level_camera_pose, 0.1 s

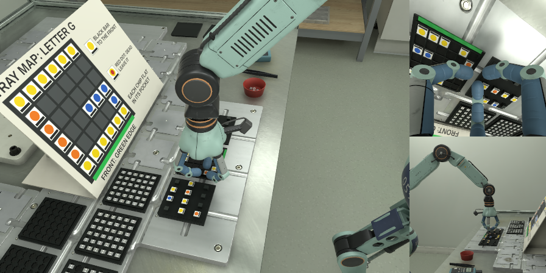R -28 582 477, 0 100 0, -26 0 -97, 16, tips 0 -16 133, 14 8 133, -14 8 132. Base. Camera 606, -3 70 71, 100 5 0
R493646369500600500474500403016t500500500i500500500m500500500 B500500500

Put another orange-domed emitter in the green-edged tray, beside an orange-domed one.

R491645359500600500474500403016
